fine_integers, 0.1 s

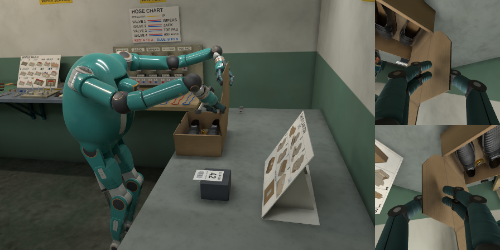R 665 -217 271, 34 63 -70, -85 53 7, 18, tips 0 -18 146, 12 18 147, -12 16 147. L 656 256 269, 35 -63 -70, 83 56 -8, 19, tips 0 18 146, 12 -19 147, -12 -18 147. Base. Camera 846 -1531 735, -23 90 -37, 97 22 -6
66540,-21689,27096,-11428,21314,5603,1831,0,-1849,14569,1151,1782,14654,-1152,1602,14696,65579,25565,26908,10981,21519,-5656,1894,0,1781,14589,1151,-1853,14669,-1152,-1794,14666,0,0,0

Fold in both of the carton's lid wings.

65403,-21112,27087,-10203,21897,4992,1259,0,-1949,14569,1151,1282,14654,-1152,1002,14696,64481,25044,27095,9762,22127,-5026,1456,0,1881,14589,1151,-1353,14669,-1151,-1294,14666,7,-16,0
